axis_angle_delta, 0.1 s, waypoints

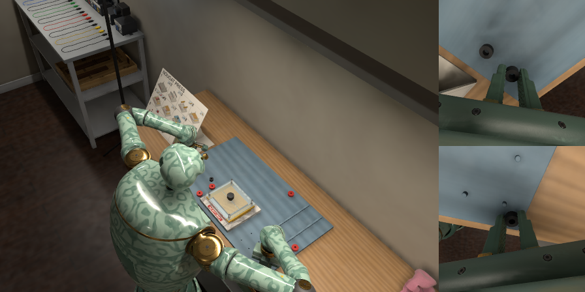R 302 -294 887, -12 -7 -99, 50 -87 0, 19. L 354 333 911, 0 0 -100, -87 -50 0, 19. Base. Camera -316 -775 2354, 43 55 -71, 80 -59 2

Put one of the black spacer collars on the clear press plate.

right position: 0.0 0.0 -0.2; rotation: 0.08 -0.72 0.69 0.4; gripper: 1.5
left position: -1.5 -10.3 4.7; rotation: 0.78 0.62 -0.06 0.2; gripper: 1.4
base: 0.0 0.0 0.0
